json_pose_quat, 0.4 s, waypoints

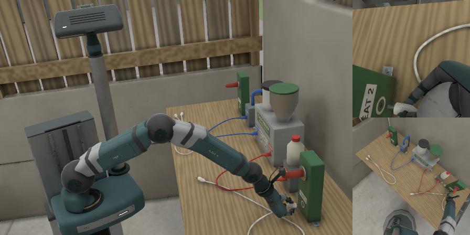R 377 677 871, -17 84 -52, 62 -32 -72, 3, tips 16 34 124, 16 58 126, 7 45 63. Base. Camera 1182 -121 1780, -82 38 -42, 46 88 -11
{"arm": {"position": [0.377, 0.677, 0.871], "rotation": [0.481, -0.808, -0.327, -0.093], "gripper": 0.003, "thumb": [0.016, 0.034, 0.124], "index": [0.016, 0.058, 0.126], "middle": [0.007, 0.045, 0.063]}, "base": [0.000, 0.000, 0.000]}

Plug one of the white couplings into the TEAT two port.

{"arm": {"position": [0.379, 0.681, 0.872], "rotation": [0.481, -0.808, -0.327, -0.094], "gripper": 0.000, "thumb": [0.020, 0.067, 0.108], "index": [0.022, 0.025, 0.108]}}
